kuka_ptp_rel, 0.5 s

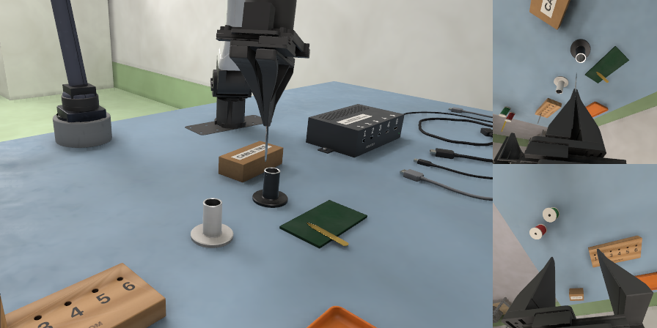R joints 1 25 72 83 91 -1, 398 -298 127, 0 -1 -100, -4 100 -1, 75. L joints 32 21 78 66 84 -26, 394 98 126, 17 -22 -96, 85 53 3, 0. Camera 760 -247 262, -71 60 -37, 64 77 5

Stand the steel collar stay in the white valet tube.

L: PTP_REL {A1 7.54, A2 14.27, A3 -21.31, A4 4.36, A5 1.22, A6 6.72}
